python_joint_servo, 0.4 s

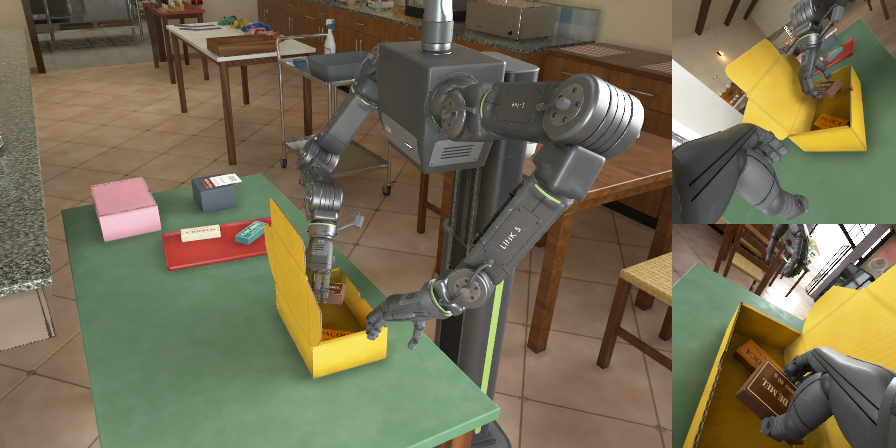R joints 33 18 -77 110 25 -64 19, 329 104 89, 0 0 -100, 43 90 0, 47, tips 12 9 105, 18 69 105, 4 68 105, -10 68 103, -23 67 92. L joints 7 110 -71 125 52 20 8, 276 369 152, 13 -11 -99, -74 64 -17, 52, tips 13 -7 105, 18 -72 105, 3 -72 105, -10 -73 102, -23 -75 92. Torso joints 813. Base. Camera 611 1112 796, -26 -85 -46, -96 29 0
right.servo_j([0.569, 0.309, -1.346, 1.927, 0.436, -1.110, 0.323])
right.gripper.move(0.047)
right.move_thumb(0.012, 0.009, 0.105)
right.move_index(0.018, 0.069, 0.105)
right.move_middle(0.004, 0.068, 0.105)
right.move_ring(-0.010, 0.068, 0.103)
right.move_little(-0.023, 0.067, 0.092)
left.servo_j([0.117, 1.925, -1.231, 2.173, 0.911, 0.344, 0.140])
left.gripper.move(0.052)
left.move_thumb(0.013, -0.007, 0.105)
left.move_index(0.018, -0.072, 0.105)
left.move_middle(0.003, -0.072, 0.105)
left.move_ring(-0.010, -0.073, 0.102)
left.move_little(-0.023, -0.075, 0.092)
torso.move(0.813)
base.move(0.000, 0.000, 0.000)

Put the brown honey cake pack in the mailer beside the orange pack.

right.servo_j([0.498, 0.295, -1.381, 1.745, 0.377, -0.927, 0.278])
right.gripper.move(0.032)
right.move_thumb(0.013, 0.020, 0.104)
right.move_index(0.017, 0.064, 0.105)
right.move_middle(0.004, 0.065, 0.104)
right.move_ring(-0.010, 0.067, 0.102)
right.move_little(-0.022, 0.066, 0.092)
left.move_thumb(0.013, -0.007, 0.104)
left.move_middle(0.003, -0.071, 0.105)
left.move_ring(-0.011, -0.072, 0.102)
